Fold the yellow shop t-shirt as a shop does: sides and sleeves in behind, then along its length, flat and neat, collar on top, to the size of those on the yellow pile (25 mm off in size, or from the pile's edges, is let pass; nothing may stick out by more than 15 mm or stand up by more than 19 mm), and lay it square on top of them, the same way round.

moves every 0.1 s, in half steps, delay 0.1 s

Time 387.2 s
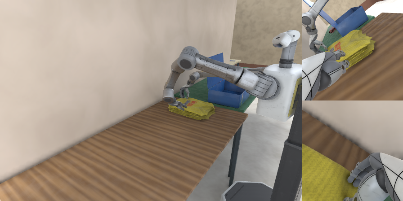C522 R580670697510599491430514571032t515526634i525575635m507574635r488576631e666598641 L550665588505600507441508420039t531395601i529345604m505335610r481343606e553546523

R507486497
R507478497i500501500
R507468497
R507464495m501500500
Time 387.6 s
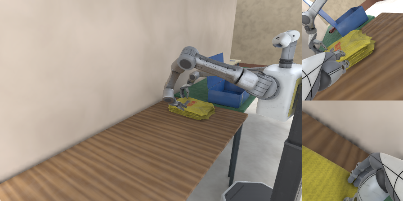C522 R580668697510599490430514571032t515526634i525575635m506576635r488576631e667597642 L550665588505600507441508420039t531395601i529345604m505335610r481343606e553546523

R507466493m501499500
R511472494
R513468494
R517460492
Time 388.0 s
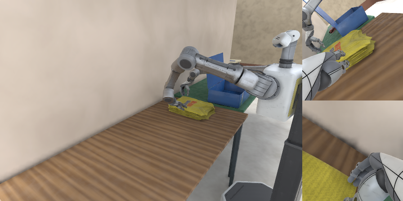C522 R580662697510599490430514570032t515526634i525575635m507575635r488576631e670592645 L550665588505600507441508420039t531395601i529345604m505335610r481343606e553546523

R520454489
R522454487500500502500
R524456485502500502500
R527458484502500502500
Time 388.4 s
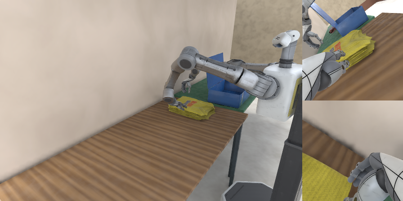C522 R583653695509599491430513571032t515526634i525575635m507575635r488576631e677585651 L550665588505600507441508420039t531395601i529345604m505335610r481343606e553546523

R531462482503500505500
R534464479503500505500
R536464477503500505500
R538466475e540464514
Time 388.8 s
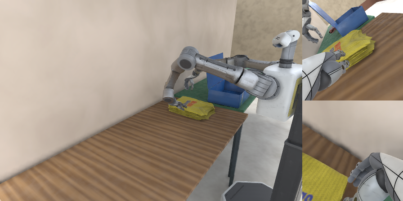C522 R589645692506600494430509571032t515526634i525575635m507575635r488576631e688577657 L550665588505600507441508420039t531395601i529345604m505335610r481343606e553546523

R540470476502498502500e538470514
R538474475504500503500e539478512
R534482479502500502500e531486509
R525486483502500502500e518490505
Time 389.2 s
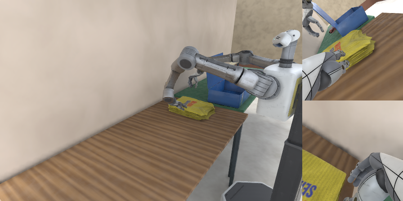C522 R597639687503600497430505571032t515526634i525575635m507575635r488576631e699570661 L550665588505600507441508420039t531395601i529345604m505335610r481343606e553546523

R514492490e508496501
R507496495
hold
hold
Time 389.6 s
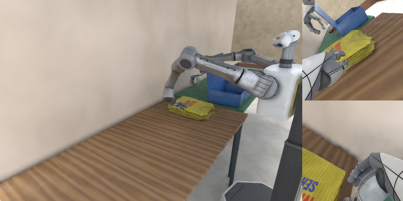C522 R600637684502600498430503571032t515526634i525575635m507575635r488576631e703567662 L550665588505600507441508420039t531395601i529345604m505335610r481343606e553546523

R509498493
R516496488
R525494480
R532496474
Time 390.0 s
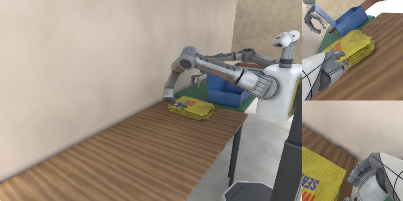C522 R601637684503600498430503571032t515526634i525575635m507575635r488576631e704566662 L550665588505600507441508420039t531395601i529345604m505335610r481343606e553546523

R537496469
R539494469
R537494469
R533494471
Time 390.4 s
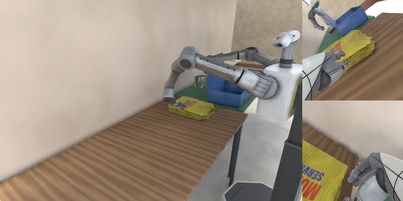C522 R608637678502600498430503571032t515526634i525575635m507575635r488576631e711564663 L550665588505600507441508420039t531395601i529345604m505335610r481343606e553546523

R526496478
R519498483
R511498492
hold
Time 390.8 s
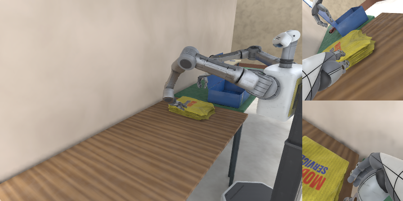C522 R614636673502600498430503571032t515526634i525575635m507575635r488576631e715562664 L550665588505600507441508420039t531395601i529345604m505335610r481343606e553546523

R502498498
hold
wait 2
R498502502 L499494506
R493506505498500500500 L496490516498500502500
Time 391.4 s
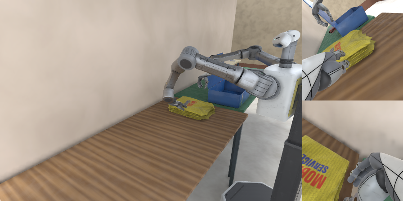C522 R614636672503600498430503571032t515526634i525575635m507575635r488576631e716562664 L550665588505600507441508420039t531395601i529345604m505335610r481343606e553546523

R487510508498500498500 L492488525495500503500
R482514511498500498500 L489486533495498503500
R480518511498500498500 L488484539493500505500
R480518511496500497500 L488486541493500505500
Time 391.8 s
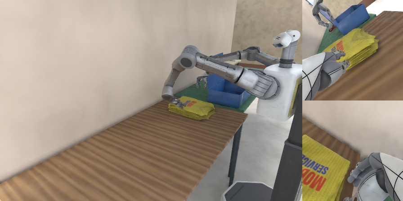C522 R611638674504600496430505571032t515526634i525575635m507575635r488576631e712564663 L548663593503600504441505419039t531395601i529345604m505335610r481343606e555545528

R480518511 L490488543493500505500
R482520513498500500500 L490490541495500505500
R482520511498500498500 L490492541495500507500
R482522509498500498500 L490494539493500507500
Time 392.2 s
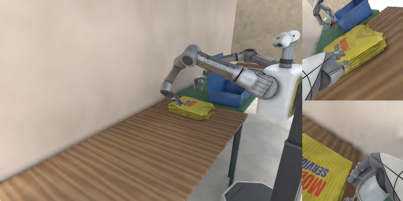C522 R606643677506600494430508571032t515526634i525575635m507575635r488576631e707568663 L545660603500600499441499419039t531395601i529345604m505335610r481343606e560545538

R483522508498500498500 L490496541493500505500
R484522510498500498500 L490496541495500505500
R485522508498500498500 L492498539495500505500
R487524508498500498500 L492500539495500505500
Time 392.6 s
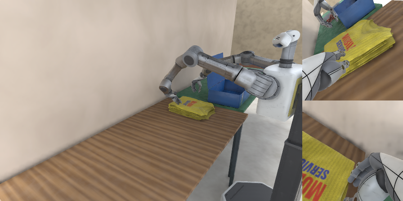C522 R602648680508599492430512571032t515526634i525575635m507575635r488576631e701572662 L542660611496600494441493420039t531395601i529345604m505335610r481343606e565548548

R489524506498500500500 L492502539
R489524506498500500500 L492502539
R487524506 L494508538
R489526506 L494512538
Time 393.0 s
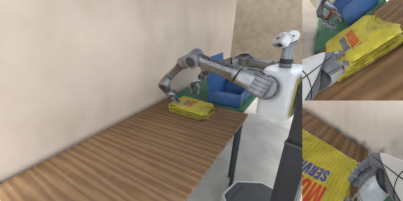C522 R600654681510599490430514570032t515526634i525575635m507575635r488576631e697577661 L540660620494599491441490420039t531395601i529345604m505335610r481343606e569553555

R491528505 L494516538
R493524503 L495516534
R496518501 L498512524
R498514500 L500510516
